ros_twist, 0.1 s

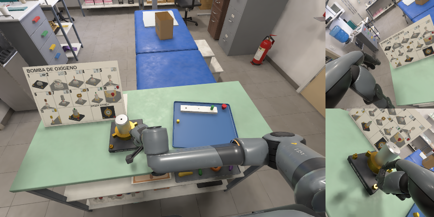R 433 38 86, 1 0 -100, 91 41 1, 0, tips 36 77 95, 30 110 121, 6 40 65, -13 38 59. L 358 420 456, -1 0 -100, -95 -30 1, 96, tips 17 13 122, 29 -106 123, 6 -107 125, -18 -107 121. Base. Head -8 50. Camera 125 -12 679, 63 -9 -77, -14 -99 0

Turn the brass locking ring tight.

right_twist: {linear: {x: 0.179, y: -0.094, z: 0.003}, angular: {x: -0.04, y: -0.01, z: 0.61}}
right_gripper: {position: 0.000}
right_thumb: {thumb_x: 0.000, thumb_y: 0.000, thumb_z: 0.000}
right_index: {index_x: 0.000, index_y: 0.000, index_z: 0.000}
right_middle: {middle_x: 0.000, middle_y: 0.000, middle_z: 0.000}
right_ring: {ring_x: 0.000, ring_y: 0.000, ring_z: 0.000}
left_twist: {linear: {x: 0.000, y: 0.000, z: 0.000}, angular: {x: 0.00, y: 0.00, z: 0.00}}
left_gripper: {position: 0.096}
left_thumb: {thumb_x: 0.000, thumb_y: 0.000, thumb_z: 0.000}
left_index: {index_x: 0.000, index_y: 0.000, index_z: 0.000}
left_middle: {middle_x: 0.000, middle_y: 0.000, middle_z: 0.000}
left_ring: {ring_x: 0.000, ring_y: 0.000, ring_z: 0.000}
cmd_vel: {linear: {x: 0.000, y: 0.000}, angular: {z: 0.00}}
head: {pan: 0.00, tilt: 0.00}
